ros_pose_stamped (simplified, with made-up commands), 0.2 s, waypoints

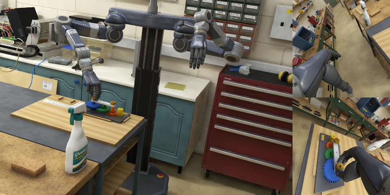R 432 -207 100, 0 0 -100, 67 75 0, 20, tips 15 29 124, 24 64 125, 6 64 125, -10 42 56, -22 42 51. L 447 277 360, 0 0 -100, -100 0 0, 96, tips 15 12 123, 21 -106 124, 4 -106 125, -13 -107 122, -28 -104 102. Base. Camera 2034 261 724, -93 -11 -34, -16 98 11
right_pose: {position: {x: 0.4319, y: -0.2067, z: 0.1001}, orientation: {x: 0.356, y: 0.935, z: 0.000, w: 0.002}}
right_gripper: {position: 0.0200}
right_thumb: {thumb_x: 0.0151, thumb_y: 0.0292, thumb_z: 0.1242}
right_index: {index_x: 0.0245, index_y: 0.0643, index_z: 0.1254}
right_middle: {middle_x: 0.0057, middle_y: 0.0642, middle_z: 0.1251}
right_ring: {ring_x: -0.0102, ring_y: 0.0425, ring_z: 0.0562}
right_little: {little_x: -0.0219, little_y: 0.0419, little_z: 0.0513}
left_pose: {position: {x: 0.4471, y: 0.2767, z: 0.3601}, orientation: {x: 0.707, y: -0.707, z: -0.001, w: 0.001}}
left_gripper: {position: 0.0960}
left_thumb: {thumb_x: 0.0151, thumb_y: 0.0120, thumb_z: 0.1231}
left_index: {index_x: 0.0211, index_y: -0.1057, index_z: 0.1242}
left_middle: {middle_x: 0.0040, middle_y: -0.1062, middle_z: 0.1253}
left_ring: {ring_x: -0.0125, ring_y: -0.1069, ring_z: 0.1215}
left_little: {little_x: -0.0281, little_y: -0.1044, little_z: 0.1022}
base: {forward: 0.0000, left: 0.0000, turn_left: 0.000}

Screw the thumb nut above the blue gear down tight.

right_pose: {position: {x: 0.4309, y: -0.2067, z: 0.0996}, orientation: {x: 0.459, y: 0.888, z: -0.001, w: 0.001}}
right_gripper: {position: 0.0050}
right_thumb: {thumb_x: 0.0176, thumb_y: 0.0426, thumb_z: 0.1201}
right_index: {index_x: 0.0222, index_y: 0.0562, index_z: 0.1234}
right_middle: {middle_x: 0.0056, middle_y: 0.0570, middle_z: 0.1224}
right_ring: {ring_x: -0.0106, ring_y: 0.0421, ring_z: 0.0566}
right_little: {little_x: -0.0215, little_y: 0.0419, little_z: 0.0513}
left_pose: {position: {x: 0.4475, y: 0.2768, z: 0.3599}, orientation: {x: 0.707, y: -0.707, z: 0.000, w: 0.000}}
base: {forward: 0.0000, left: -0.0001, turn_left: 0.000}
